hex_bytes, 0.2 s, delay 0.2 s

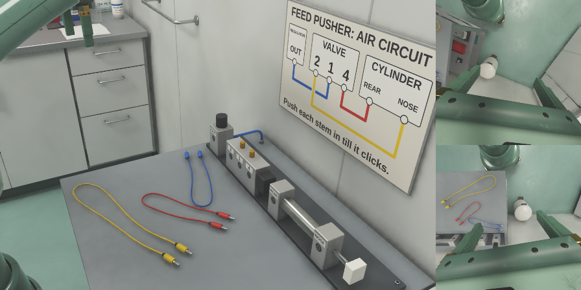R -342 295 1003, 0 100 0, -62 0 79, 110. L -599 315 1231, 0 100 0, -62 0 79, 110. Base. Camera 680, 0 52 85, 100 0 0

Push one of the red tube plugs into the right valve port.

7AC7258CA7EE8158DA60D800800800800800800000800800800
